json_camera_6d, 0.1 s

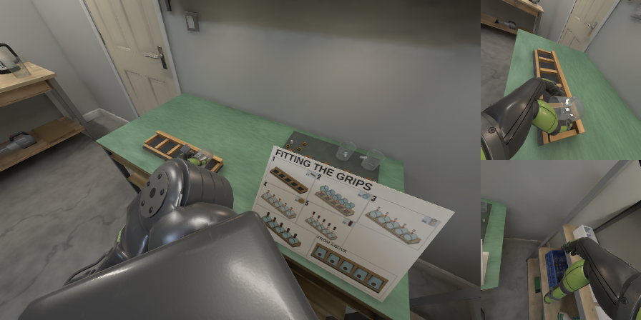R 521 118 39, 0 69 72, 91 -29 28, 96, tips 15 -12 123, 21 106 124, 4 106 125, -13 107 122, -28 104 102. L -166 -7 726, 49 -17 86, 85 30 -42, 52, tips 15 -14 125, 24 -79 125, 6 -83 126, -10 -43 56, -22 -42 51. Base. Head 66 46. Camera 615, 0 -69 -72
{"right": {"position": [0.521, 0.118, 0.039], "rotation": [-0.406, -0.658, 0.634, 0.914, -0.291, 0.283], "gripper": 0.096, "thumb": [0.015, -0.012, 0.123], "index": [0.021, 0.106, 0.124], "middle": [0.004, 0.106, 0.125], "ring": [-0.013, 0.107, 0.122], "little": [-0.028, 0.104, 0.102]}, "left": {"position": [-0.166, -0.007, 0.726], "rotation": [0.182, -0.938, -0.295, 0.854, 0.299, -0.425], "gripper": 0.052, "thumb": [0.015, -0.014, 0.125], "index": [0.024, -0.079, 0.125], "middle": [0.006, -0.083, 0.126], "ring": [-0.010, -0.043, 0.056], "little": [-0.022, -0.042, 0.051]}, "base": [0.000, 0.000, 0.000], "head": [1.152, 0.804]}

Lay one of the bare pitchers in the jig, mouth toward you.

{"right": {"position": [0.520, 0.118, 0.039], "rotation": [-0.406, -0.658, 0.634, 0.914, -0.292, 0.283], "gripper": 0.096, "thumb": [0.015, -0.012, 0.123], "index": [0.021, 0.106, 0.124], "middle": [0.004, 0.106, 0.125], "ring": [-0.013, 0.107, 0.122], "little": [-0.028, 0.104, 0.102]}, "left": {"position": [-0.164, -0.005, 0.728], "rotation": [0.178, -0.933, -0.313, 0.849, 0.307, -0.430], "gripper": 0.037, "thumb": [0.018, -0.049, 0.115], "index": [0.022, -0.062, 0.122], "middle": [0.006, -0.063, 0.121], "ring": [-0.010, -0.042, 0.056], "little": [-0.022, -0.042, 0.051]}, "base": [0.000, 0.000, 0.000], "head": [1.150, 0.803]}
